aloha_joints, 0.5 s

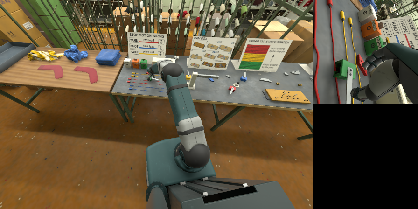R joints -6 60 69 3 -27, 817 78 62, 26 -24 -93, 88 45 13, 54, tips 15 12 124, 21 81 125, 4 81 125. Torso joints 619. Base. Camera 10 162 758, 55 -9 -83, -16 -99 0
[-0.105, 1.043, 1.206, 0.051, -0.467, 0.56, 0.015, 0.012, 0.124, 0.021, 0.081, 0.125, 0.004, 0.081, 0.125, 0.619, 0.000, 0.000, 0.000]

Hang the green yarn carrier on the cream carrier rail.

[-0.169, 1.090, 1.052, 0.353, -0.725, 0.56, 0.015, 0.012, 0.124, 0.021, 0.081, 0.125, 0.004, 0.081, 0.125, 0.619, 0.000, 0.000, 0.000]
